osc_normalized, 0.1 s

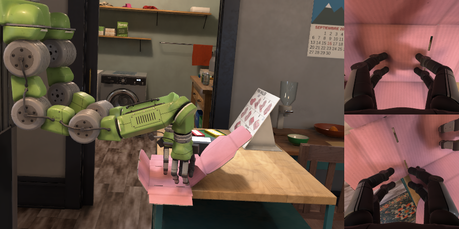R 586 -140 901, 11 26 -96, 33 90 28, 29, tips 18 -23 147, 18 22 147, -18 22 146, -18 -23 147. L 548 51 868, 1 0 -100, 1 100 0, 59, tips 18 37 147, 18 -38 146, -18 -38 147, -18 38 146. Base. Camera 458 -1463 1364, 5 98 -18, 100 -4 6

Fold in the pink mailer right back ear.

[0.008, 0.075, -0.026, -0.012, 0.008, 0.080, 0.53, 0.000, 0.000, 0.000, 0.000, 0.000, 0.000, 0.000, 0.000, 0.000, 0.000, 0.000, 0.000, 0.000, 0.000, 0.000, 0.000, 0.000, 0.000, 0.07, 0.000, 0.000, 0.000, 0.000, 0.000, 0.000, 0.000, 0.000, 0.000, 0.000, 0.000, 0.000, 0.000, 0.000, 0.000]
